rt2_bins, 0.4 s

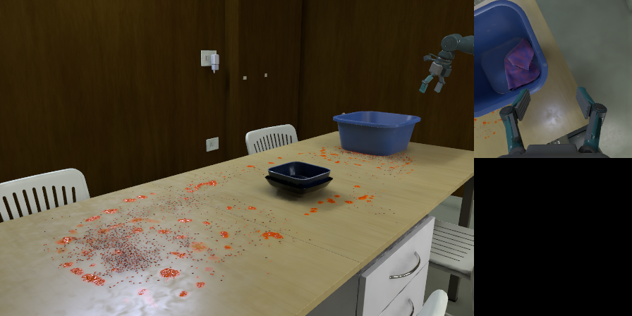R 781 -66 275, 34 -16 -93, -42 -91 0, 80. Base. Camera 175 1880 437, 66 -70 -26, -73 -69 0

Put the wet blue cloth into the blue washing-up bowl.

1 128 128 128 128 128 128 41 128 128 128
